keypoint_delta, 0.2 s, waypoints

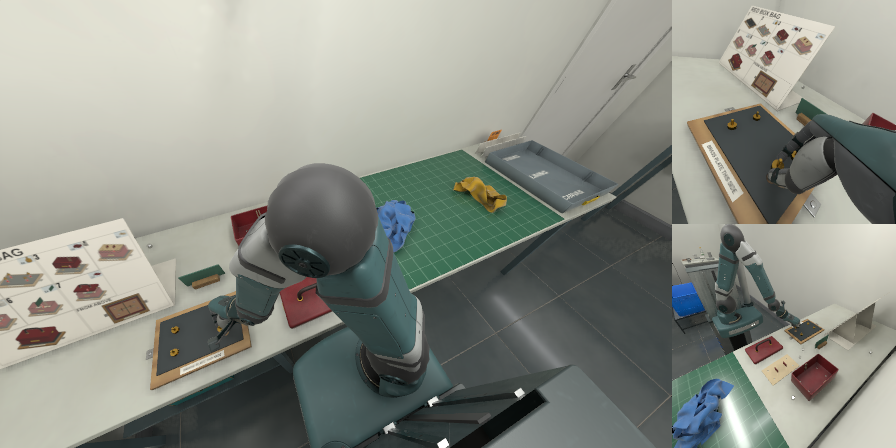R -315 653 188, -27 92 -28, -73 0 68, 4, tips 16 34 124, 16 62 125, 6 45 63. Base. Head -23 49. Camera 712, 0 76 65, 100 0 0

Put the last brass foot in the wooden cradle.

R500516499496500504503500498t501510497i501490497m500499500 B500500501
